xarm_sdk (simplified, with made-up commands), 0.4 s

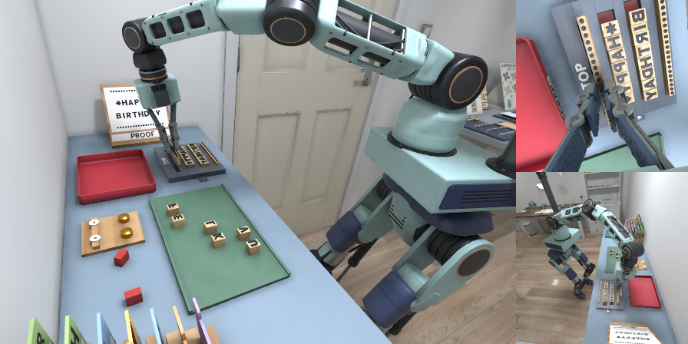R 611 -236 75, -16 -7 -98, -94 -29 17, 9. Base. Camera 546 547 427, -21 -85 -48, -98 19 9
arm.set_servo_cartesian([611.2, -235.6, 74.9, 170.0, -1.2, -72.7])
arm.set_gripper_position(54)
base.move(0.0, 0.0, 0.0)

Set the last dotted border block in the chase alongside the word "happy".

arm.set_servo_cartesian([613.4, -236.6, 72.9, 170.2, -1.6, -72.6])
arm.set_gripper_position(0)
base.move(0.0, 0.2, 0.0)
